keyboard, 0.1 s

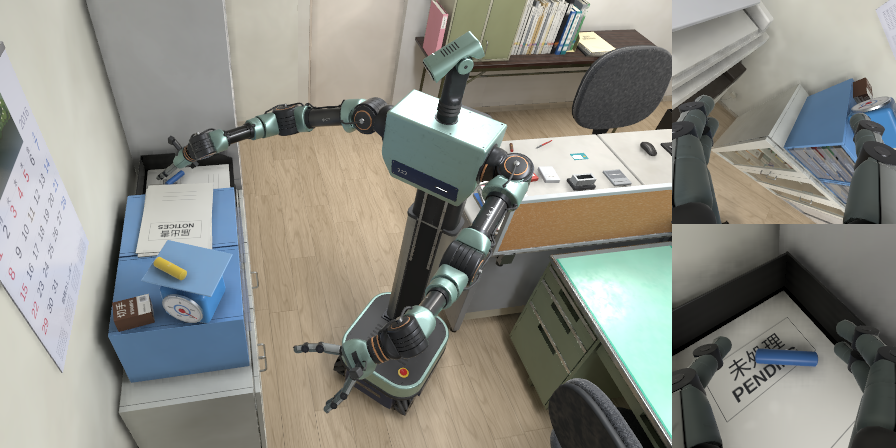R -524 1168 1408, -63 68 37, 42 -9 90, 102, tips 0 -61 146, 12 58 147, -12 58 146. L 12 1063 556, -84 53 -15, -50 -63 59, 126, tips 0 75 145, 12 -74 147, -12 -74 147. Camera 1390, 4 71 70, 100 -6 0

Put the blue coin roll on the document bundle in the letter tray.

R> d3 r16 s8 x2
